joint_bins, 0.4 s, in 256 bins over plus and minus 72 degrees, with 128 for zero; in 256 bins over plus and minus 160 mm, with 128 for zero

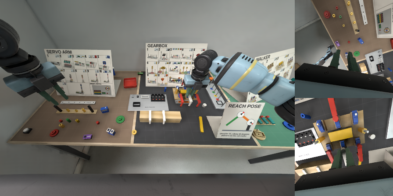R joints 107 39 -80 83 82 -92 -135, 581 -244 890, 0 0 -100, -2 -100 0, 13. L joints 118 66 -73 117 99 -105 -75, 431 327 1026, 0 -1 -100, 80 -60 1, 24. Torso joints 404. Base. Head 0 49. Camera 193 0 1305, 66 0 -76, 0 -100 0

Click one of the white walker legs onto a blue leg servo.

127 128 128 127 127 129 128 16 128 128 128 128 128 128 128 56 128 128 128 128 128 128
